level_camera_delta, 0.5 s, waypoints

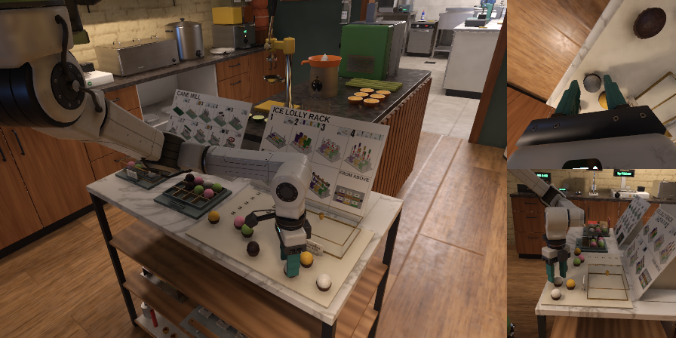R 63 584 597, 0 100 0, -18 0 98, 45. Base. Camera 1450, -2 47 88, 100 4 0

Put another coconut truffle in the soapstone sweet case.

R500511501500500500498 B500500500
